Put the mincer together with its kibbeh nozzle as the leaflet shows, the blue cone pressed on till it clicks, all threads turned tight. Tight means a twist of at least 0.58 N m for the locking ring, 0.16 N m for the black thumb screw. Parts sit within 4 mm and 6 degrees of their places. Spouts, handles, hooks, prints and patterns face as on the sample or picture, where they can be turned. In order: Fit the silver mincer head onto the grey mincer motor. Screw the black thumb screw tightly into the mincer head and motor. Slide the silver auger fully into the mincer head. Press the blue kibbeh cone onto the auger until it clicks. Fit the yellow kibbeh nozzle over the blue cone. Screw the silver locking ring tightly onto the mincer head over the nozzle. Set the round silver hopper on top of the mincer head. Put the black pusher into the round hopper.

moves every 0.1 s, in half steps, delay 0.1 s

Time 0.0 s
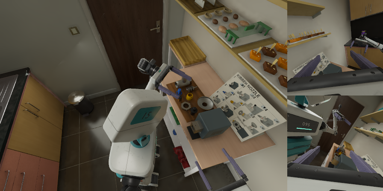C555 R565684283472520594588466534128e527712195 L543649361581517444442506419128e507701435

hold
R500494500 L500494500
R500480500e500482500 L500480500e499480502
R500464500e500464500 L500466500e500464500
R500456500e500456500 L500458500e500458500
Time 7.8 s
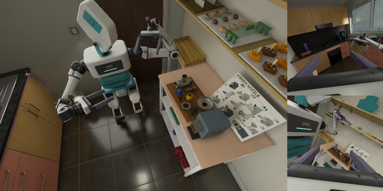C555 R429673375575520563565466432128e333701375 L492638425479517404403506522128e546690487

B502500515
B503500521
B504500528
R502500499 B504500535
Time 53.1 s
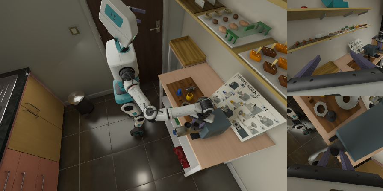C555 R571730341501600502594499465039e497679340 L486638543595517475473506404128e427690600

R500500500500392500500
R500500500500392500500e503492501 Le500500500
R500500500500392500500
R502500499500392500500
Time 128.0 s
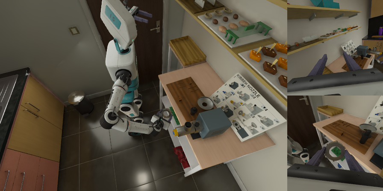C555 R523748374538555574584513447079e439664326 L499638532590517459458506410069e452690598

R480504453527522498500
R485504455527522498500
R487502455526524499500e493520498
R492500454526524499500
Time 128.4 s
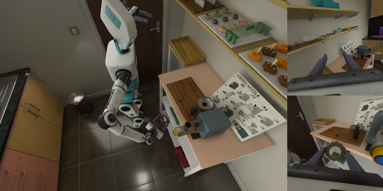C555 R519749364552538577574524438079e437666326 L499638532590517459458506410069e452690598

R495498454524526497500
R499494459524526497500
R503490460523526499500
R508488461523528499500
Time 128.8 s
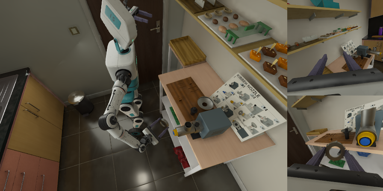C555 R517749353568521570560538430079e437670325 L499638532590517459458506410069e452690598

R510488462521530497500
R508488461521528497500
R508488461521528497500
R508488461521528497500e510498499
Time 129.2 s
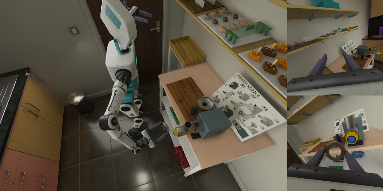C555 R519746344582510556545549425079e437672325 L499638532590517459458506410069e452690598

R508488461523528499500e517496498
R508488461521528500500e514498498
R508488461520528499500e514500498
R508490464519528497500e517498498
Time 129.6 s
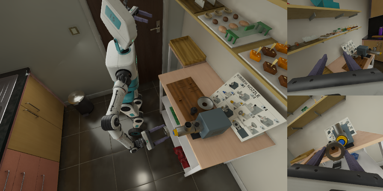C555 R521744336592502540531560426079e439671325 L499638532590517459458506410069e452690598

R512492468519524497500e517502498
R520494483511514498500e514504498
R526496499504506499500e510502499
R521498503
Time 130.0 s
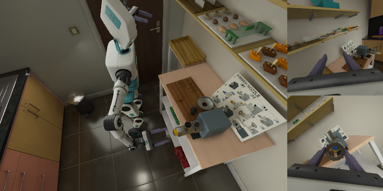C555 R524742330597496524520568430079e442672324 L499638532590517459458506410069e453690597

R510498502
R504498502
hold
hold
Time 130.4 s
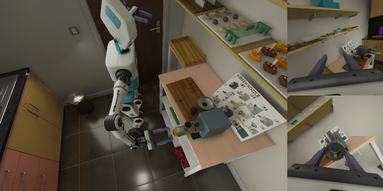C555 R527742330597496523519568430079e443672324 L499638532590517459458506410069e452690598

hold
hold
R513498502
R524498506
R526498509
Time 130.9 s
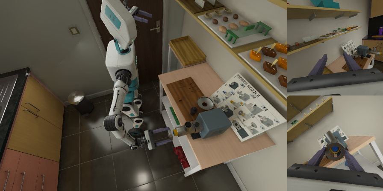C555 R528742331597496523519568430079e443672324 L499638532590517459458506410069e452690597

R524498506
R522500504
R524500506
R522498504
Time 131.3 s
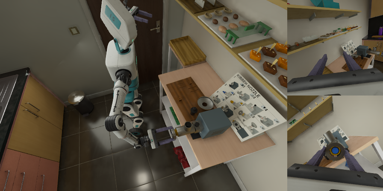C555 R533741332597496523519568430079e444673324 L499638532590517459458506410069e452690597

R518498505
R514498504
R514500504
R514500504
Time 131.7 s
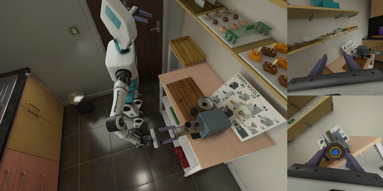C555 R537741333597496523519568430079e445674324 L499638532590517459458506410069e452690597

R513498502
R510498502
R510500502500500500500
hold
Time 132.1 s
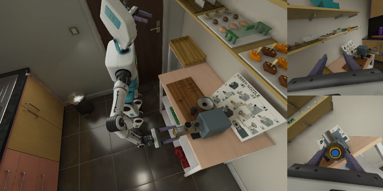C555 R539741333597497523519568430079e446674324 L499638532590517459458506410069e453690597

hold
R510500502543498510500
R510500502587496520500
R510500502602496525500
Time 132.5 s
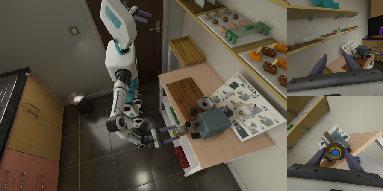C555 R539741333597496524516583446079e446674324 L499638532590517459458506410069e452690597

R510500502605496525500
R510500502605496525500
R510500502605496525500
R510500502605496525500
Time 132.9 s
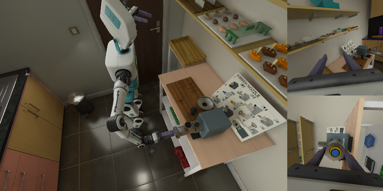C555 R539741333597496524499598520079e447674324 L499638532590517459458506410069e452690597

R510500502605496525500
R508502503605496525500
R508502503605498525500e499508498
R510502505605498525500
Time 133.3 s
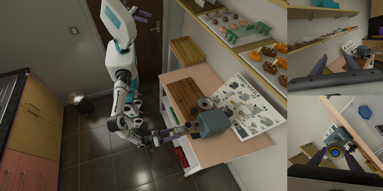C555 R539741333597496524482554582079e447673324 L499638532590517459458506410069e452690597

R510502505603498524500
R508502503603498524500
R508502503605496525500
R510502505606496524500
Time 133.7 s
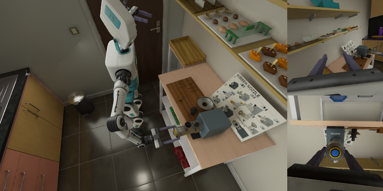C555 R539741333597496523477468592079e447673324 L499638532590517459458506410069e453690597

R510502505605496525500
R510502505605496525500
R510502505605496525500
R508502506605496525500
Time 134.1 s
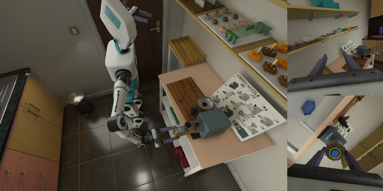C555 R539741333597496523485414549079e447673324 L499638532590517459458506410069e453690597

R508502506606496524500
R508502506606496524500
R508502506603496524500e496508498
R508500506605496523500e497508500
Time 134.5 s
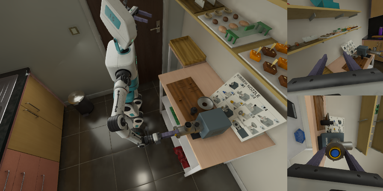C555 R539741333597497522505406465079e447673324 L499638532590517459458506410069e453690597

R510500505605496523500
R510500505605496523500
R510500505598496521500
R510500505562498513500
